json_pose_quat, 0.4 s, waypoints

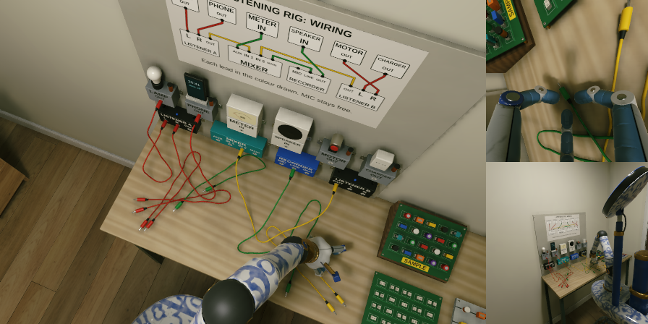R 495 -272 38, 31 -47 -83, -44 70 -56, 26, tips 0 -21 133, 18 10 133, -18 11 133. Base. Camera 199 -93 1282, 35 13 -93, 38 -92 1
{"arm": {"position": [0.495, -0.272, 0.038], "rotation": [0.086, -0.267, 0.918, -0.279], "gripper": 0.026, "thumb": [0.000, -0.021, 0.133], "index": [0.018, 0.010, 0.133], "middle": [-0.018, 0.011, 0.133]}, "base": [0.000, 0.000, 0.000]}

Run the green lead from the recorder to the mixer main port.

{"arm": {"position": [0.500, -0.275, 0.037], "rotation": [0.087, -0.270, 0.918, -0.279], "middle": [-0.018, 0.010, 0.133]}}
